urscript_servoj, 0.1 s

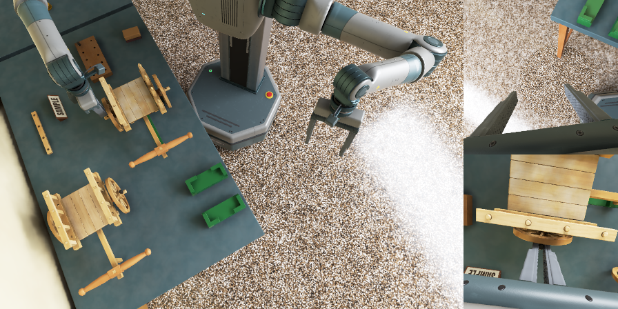R joints 105 43 -105 101 -81 84 92, 609 -249 123, 0 0 -100, 58 81 0, 10. L joints 114 91 -90 128 90 -100 36, 430 519 219, 28 11 -95, 1 -99 -11, 100. Torso joints 622. Base. Camera 853 395 1136, -28 -14 -95, -43 90 0
servoj([1.8273, 0.7545, -1.8267, 1.7709, -1.4061, 1.4591, 1.6051]) # right
rq_move(234) # right
servoj([1.9942, 1.5829, -1.5727, 2.2362, 1.5642, -1.7493, 0.6277]) # left
rq_move(56) # left
set_torso([0.622])
set_base([0.000, 0.000, 0.0000])

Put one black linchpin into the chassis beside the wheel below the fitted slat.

servoj([1.8103, 0.7531, -1.8318, 1.7709, -1.4211, 1.4444, 1.6071]) # right
rq_move(255) # right
set_base([0.000, 0.000, -0.0004])
